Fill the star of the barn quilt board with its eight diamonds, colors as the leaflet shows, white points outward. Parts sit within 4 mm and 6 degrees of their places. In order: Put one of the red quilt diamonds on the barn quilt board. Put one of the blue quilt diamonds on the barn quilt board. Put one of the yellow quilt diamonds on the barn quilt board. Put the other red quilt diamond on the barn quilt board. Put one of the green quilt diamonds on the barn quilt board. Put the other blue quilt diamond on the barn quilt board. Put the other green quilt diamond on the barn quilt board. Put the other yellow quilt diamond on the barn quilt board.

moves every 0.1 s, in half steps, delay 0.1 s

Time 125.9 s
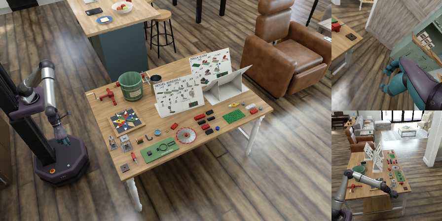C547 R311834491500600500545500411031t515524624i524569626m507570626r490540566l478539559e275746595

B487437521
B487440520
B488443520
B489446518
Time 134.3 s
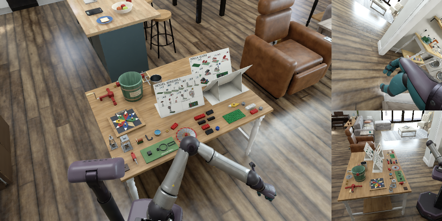C547 R620834390500600500600500490031t515524624i524569626m507570626r490540566l478539559e515746413

B536469533
B539466537
B543463540
B546460543
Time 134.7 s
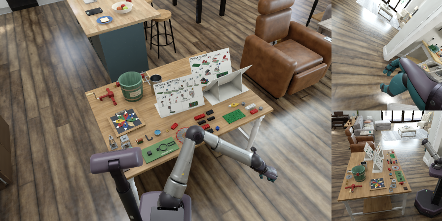C547 R630834418500600500600500501031t515524624i524569626m507570626r490540566l478539559e523746429

B549458546
B551456548
B554454550
B555453551
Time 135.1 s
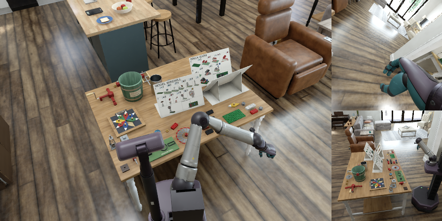C547 R639834457500600500599500514031t515524624i524569626m507570626r490540566l478539559e531746453

B556452552
B557452553
B558452554
B558452553
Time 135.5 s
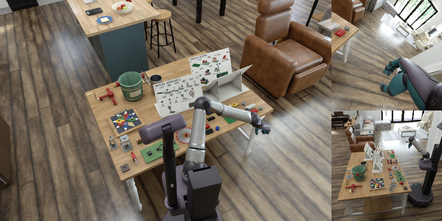C547 R644834503500600500596500529031t515524624i524569626m507570626r490540566l478539559e537746482

B557452553
B555452552
B554453551
B552455549
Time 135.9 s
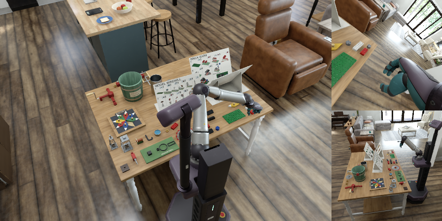C547 R640834549500600500590500544031t515524624i524569626m507570626r490540566l478539559e539746511

B550457547
B548459544
B545462541
B542464539
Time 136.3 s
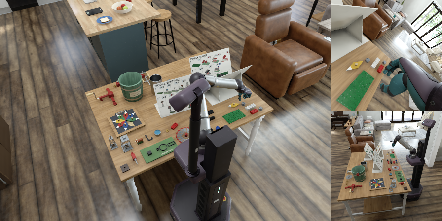C547 R632834588500600500583500556031t515524624i524569626m507570626r490540566l478539559e536746537

B538467536
B534470532
B529474528
B525477524
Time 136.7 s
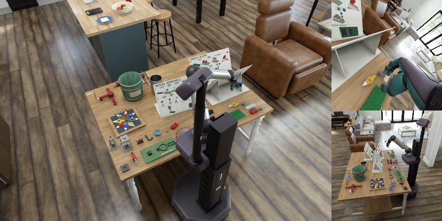C547 R622834616500600500577500564031t515524624i524569626m507570626r490540566l478539559e531746557

B521481520
B516485516
B511490511
B507494506
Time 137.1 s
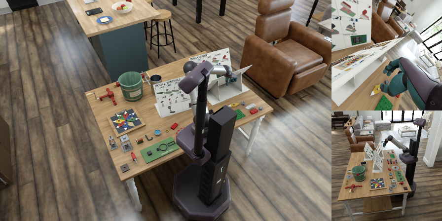C547 R615834631500600500573500568031t515524624i524569626m507570626r490540566l478539559e528746568

hold
hold
hold
hold
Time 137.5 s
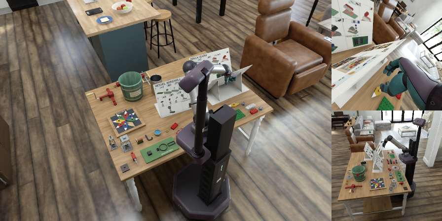C547 R614834633500600500573500569031t515524624i524569626m507570626r490540566l478539559e527746570

hold
R500506491500498500500
R501516481500496500500
R506536465500494500500
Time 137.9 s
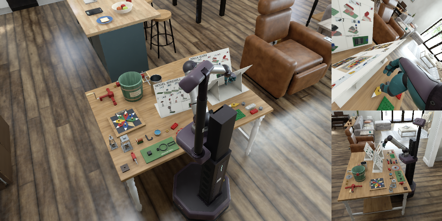C547 R614835632500600500572500569031t515524624i524569626m507570626r490540566l478539559e527746570

R512556450499490503500
R524580448499488503500
R537598450497488504500e602496503
R551608463498490501500e613520518
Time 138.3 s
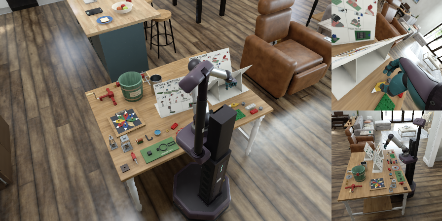C547 R617845625499600500568501573031t515524624i524569626m507570626r490540566l478539559e536742568

R559614474498490501500e608544530
R559610483502488499500e597560536
R555606488504484498500e578576542
R545592487504484498500
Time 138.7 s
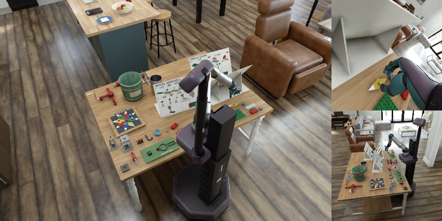C547 R626864621498600498563502577031t515524624i524569626m507570626r490540566l478539559e554748573

R533576484503484496500
R519556485503488496500
R510538490
R503520494502496499500
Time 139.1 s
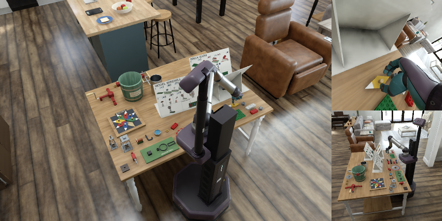C547 R631877619500600500557500582031t515524624i524569626m507570626r490540566l478539559e561759579

R503508496
hold
hold
hold
hold
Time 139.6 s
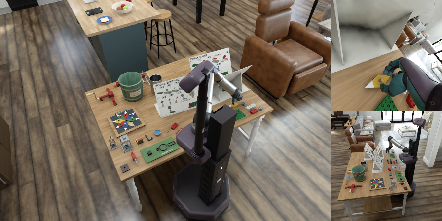C547 R632879619500600500556500583031t515524624i524569626m507570626r490540566l478539559e562762580

hold
R497498499
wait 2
R498512496t500505500i500494500m500494500
R497524495
R497532495t500505500i500494500m500494500
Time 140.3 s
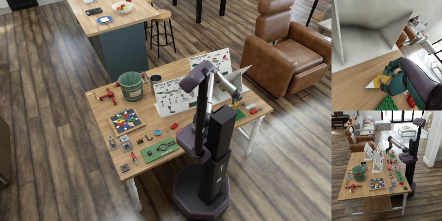C547 R631880619500600500556500583026t515526625i524567626m507567626r490540566l478539559e562762580

R498530496t500505500i500494500m500494500
R499524498t500504500i500494500m500494500
R499516498t500504500i500494500m500494500
Rt500505500i500494500m500494500
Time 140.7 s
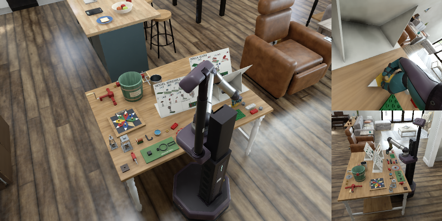C547 R631885619500600500556500583013t515532625i524559626m507560626r490540566l478539559e562767582

Rt500505500i500494500m500494500
Rt500506499i500494499m499499499
R498504496t500503499i499498499m499498499
Ri499500499r500500499l501500499
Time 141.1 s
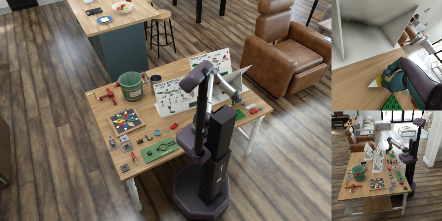C547 R631885619500600500556500583006t515534625i524554626m506557626r490540566l478539559e562767582

R498500496m500497499r500500498
R497488495l501500498
R492472493500498500500
R480444488500494500500
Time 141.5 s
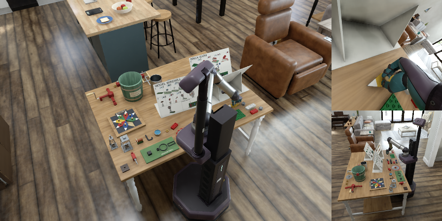C547 R631885619500600500556500583007t515534625i524555625m506556626r490540564l479539558e562767582

R463420482497490499500
R439408472497484499500
R419404465496480497500
R400414459495476496500
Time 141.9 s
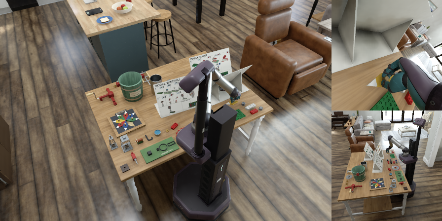C547 R624872616501600499550500586007t515534625i524555625m506556626r490540564l479539557e557757578

R386428458495474496500e429410436
R374444457497472495500
R369456460497470495500
R365466462497468495500
